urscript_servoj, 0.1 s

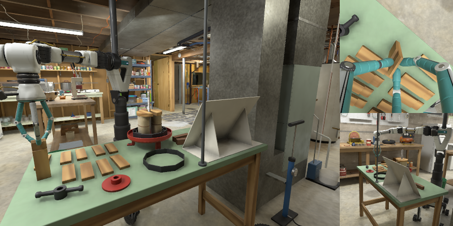R joints 85 90 -97 55 -83 79 -15, 363 -772 144, 0 0 -100, -93 36 0, 11, tips 0 -12 200, 10 6 200, -10 6 200. Torso joints 382. Base. Camera 1053 -1045 342, -47 86 -18, 88 48 -1
servoj([1.4850, 1.5729, -1.6942, 0.9583, -1.4405, 1.3730, -0.2562])
rq_move(239)
set_thumb([0.000, -0.012, 0.200])
set_index([0.010, 0.006, 0.200])
set_middle([-0.010, 0.006, 0.200])
set_torso([0.382])
set_base([0.000, 0.000, 0.0000])

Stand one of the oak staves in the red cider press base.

rq_move(253)
set_thumb([0.000, 0.006, 0.192])
set_index([-0.011, -0.007, 0.189])
set_middle([0.011, -0.007, 0.189])
set_base([0.000, 0.000, -0.0003])
